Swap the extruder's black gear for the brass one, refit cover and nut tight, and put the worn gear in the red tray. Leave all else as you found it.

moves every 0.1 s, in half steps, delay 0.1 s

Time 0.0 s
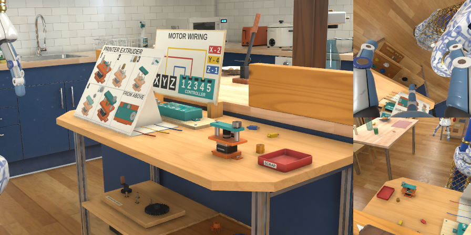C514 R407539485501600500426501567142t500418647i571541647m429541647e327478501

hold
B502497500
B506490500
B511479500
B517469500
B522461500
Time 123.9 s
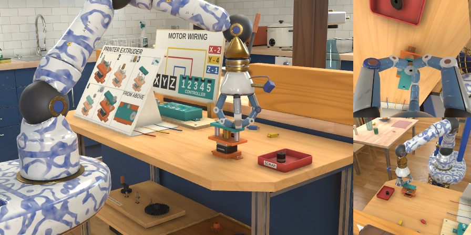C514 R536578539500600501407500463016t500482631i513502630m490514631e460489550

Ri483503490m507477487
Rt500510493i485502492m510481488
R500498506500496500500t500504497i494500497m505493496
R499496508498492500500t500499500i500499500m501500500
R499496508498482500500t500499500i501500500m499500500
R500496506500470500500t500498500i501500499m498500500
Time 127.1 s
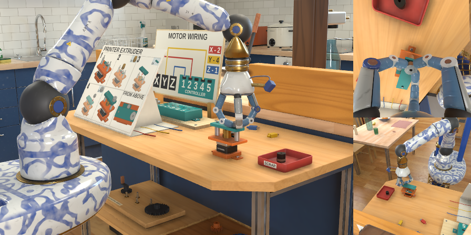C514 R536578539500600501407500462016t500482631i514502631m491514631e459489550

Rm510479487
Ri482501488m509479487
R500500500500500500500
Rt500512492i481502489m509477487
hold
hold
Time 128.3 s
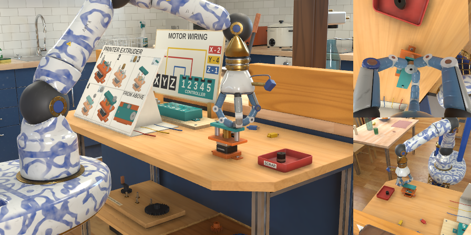C514 R536577540500600500410500457020t500481632i515504633m489515633e459488549

R498462500500488500500t500496500i503502498m495501500
R494458498498484500500t500490501i509508500m488502501
R486448495500480500500t500487504i514511504m484504504
R480442494500476500500t500486509i516513511m482506510
R477448492500478502500t500487512i514510512m485505511
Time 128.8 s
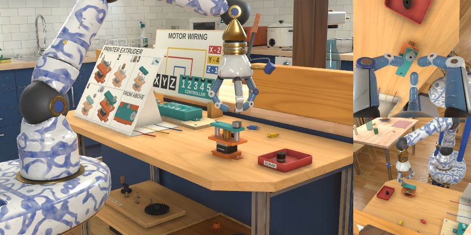C514 R533564539501600500417501444043t500469634i525512633m477517634e453483544

R477458492500482502500t500492508m490503508
R481470492500486500500i504503504
R484480495500492500500
R492490497
R498496500t500499500
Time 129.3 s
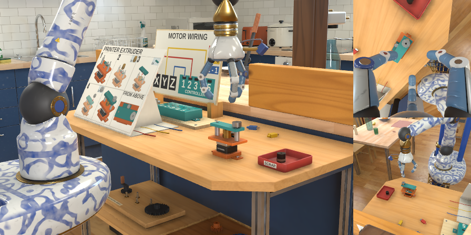C514 R528555538501600500425501433068t500459644i537521644m464521644e448479539

R500500500500500502500
R500500500
hold
hold
hold
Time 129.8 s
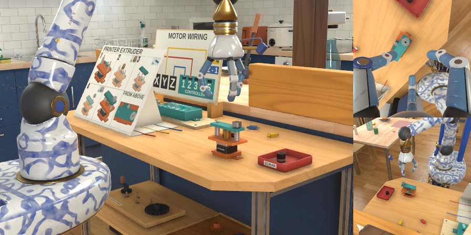C514 R528555538500600500426500433068t500458644i537521644m464521644e448479540

hold
hold
hold
hold
hold
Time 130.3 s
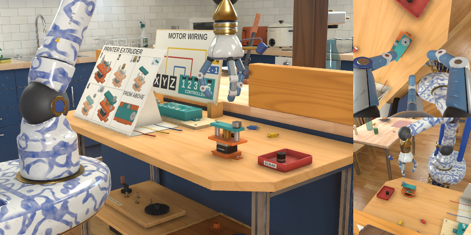C514 R528555538500600500426500433068t500458644i537521644m464521644e448479540

hold
hold
hold
hold
hold
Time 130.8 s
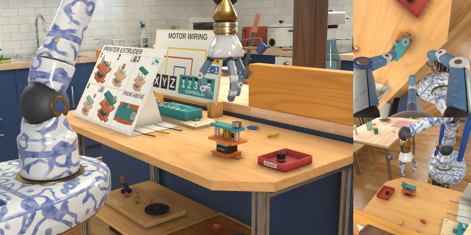C514 R528555538500600500426500433068t500458644i537521644m464521644e448479540

done
